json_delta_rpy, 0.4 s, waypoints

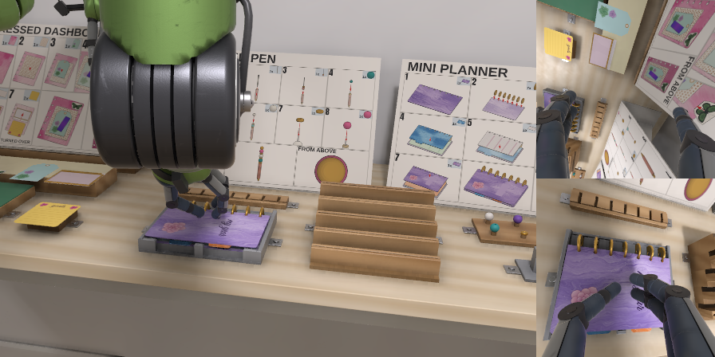R 436 -84 59, 54 -11 -83, 25 -92 29, 11, tips 0 -15 146, 12 14 147, -12 14 147. L 635 217 247, 0 -9 -100, 93 36 -3, 126, tips 0 75 145, 12 -74 147, -12 -74 147. Base. Camera -339 -434 434, 89 28 -35, 31 -95 3

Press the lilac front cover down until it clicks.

{"right": {"position": {"x": 10.6, "y": -2.4, "z": -1.9}, "rotation": {"roll": 6.0, "pitch": -1.7, "yaw": -13.2}, "thumb": {"thumb_x": 0.0, "thumb_y": -0.2, "thumb_z": 0.5}, "index": {"index_x": 0.0, "index_y": 0.2, "index_z": 0.5}, "middle": {"middle_x": 0.0, "middle_y": 0.1, "middle_z": 0.5}}, "left": {"position": {"x": 0.3, "y": 0.2, "z": -0.3}}}
